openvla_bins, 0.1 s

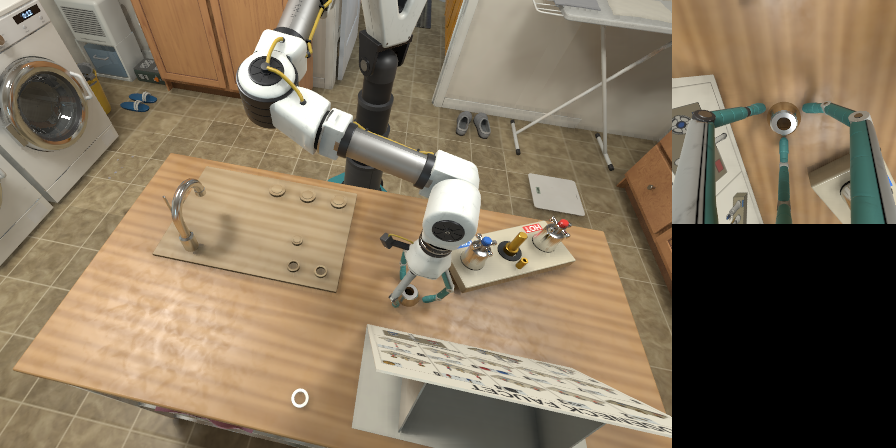R 163 155 745, -5 59 81, 76 -51 41, 64, tips 0 -39 199, 33 19 199, -34 19 200. Base. Camera 698, 5 -59 -81

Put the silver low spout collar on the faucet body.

128 128 128 128 128 128 81 128 130 128 126 127 128 130 127 128 128 128 128
